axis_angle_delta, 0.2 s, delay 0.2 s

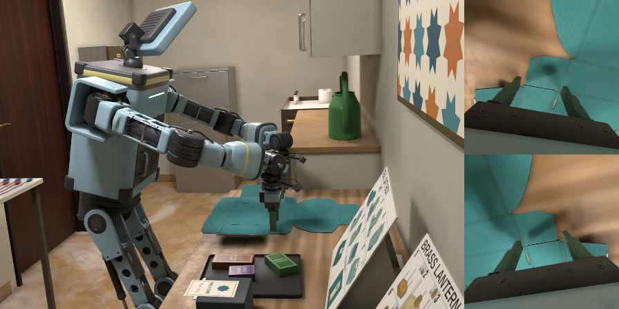R 551 -163 30, 0 6 -100, 0 -100 -6, 80. L 549 174 31, -1 -7 -100, 1 -100 7, 80. Base. Camera 725 -1728 612, -19 96 -21, 98 18 -6

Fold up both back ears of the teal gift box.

right position: 0.5 0.2 -2.0; rotation: -0.18 -0.98 0.05 0.5
left position: 0.5 -0.3 -2.0; rotation: 0.17 -0.99 -0.02 0.5
base: 0.0 0.0 0.0
